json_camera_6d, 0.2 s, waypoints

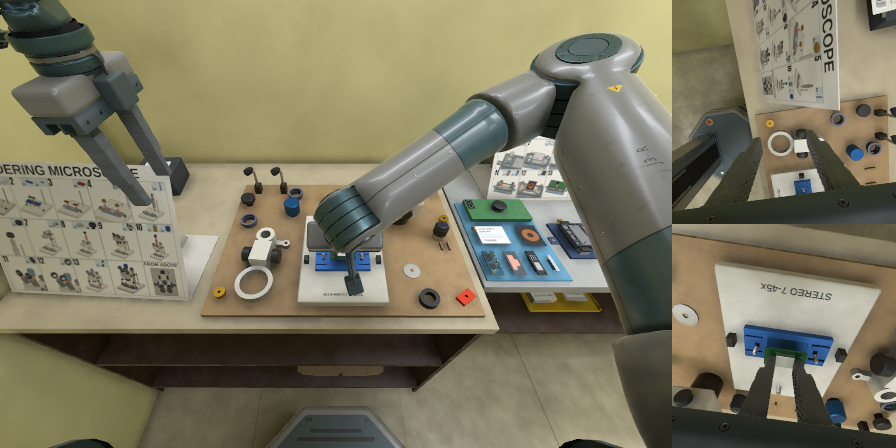R 16 57 601, 1 24 97, -100 0 1, 25. L -297 -67 421, 0 67 75, 0 -75 67, 63. Base. Head 0 48. Camera 568, 0 -67 -74
{"right": {"position": [0.016, 0.057, 0.601], "rotation": [-0.004, 0.971, -0.239, -1.000, -0.002, 0.008], "gripper": 0.025}, "left": {"position": [-0.297, -0.067, 0.421], "rotation": [-1.000, 0.001, 0.005, 0.002, -0.746, 0.666], "gripper": 0.063}, "base": [0.000, 0.000, 0.000], "head": [0.001, 0.835]}

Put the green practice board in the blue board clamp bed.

{"right": {"position": [0.016, 0.063, 0.605], "rotation": [-0.001, 0.971, -0.238, -1.000, 0.000, 0.002], "gripper": 0.019}, "left": {"position": [-0.296, -0.067, 0.421], "rotation": [-1.000, 0.001, 0.004, 0.002, -0.746, 0.666], "gripper": 0.063}, "base": [0.000, 0.000, 0.000], "head": [-0.002, 0.834]}
